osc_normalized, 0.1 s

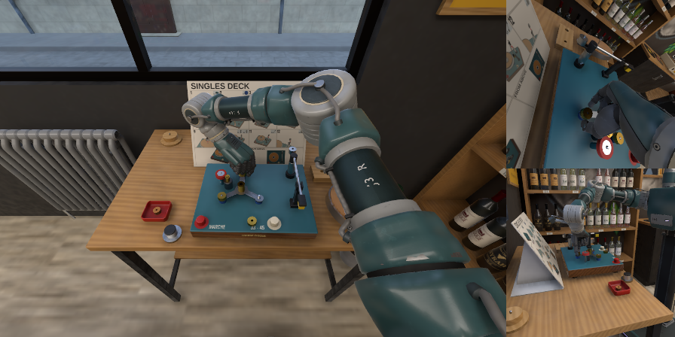R 567 -104 884, 0 0 -100, -65 -76 0, 17, tips 14 24 124, 15 70 126, 7 43 68, -10 42 59, -22 40 54. Base. Camera 133 -23 1344, 68 -18 -71, -26 -97 0

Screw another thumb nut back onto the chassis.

[-0.003, -0.001, 0.001, -0.003, 0.003, 0.299, 0.63, 0.000, 0.000, 0.000, 0.000, 0.000, 0.000, 0.000, 0.000, 0.000, 0.000, 0.000, 0.000, 0.000, 0.000, 0.000, 0.000, 0.000, 0.000]
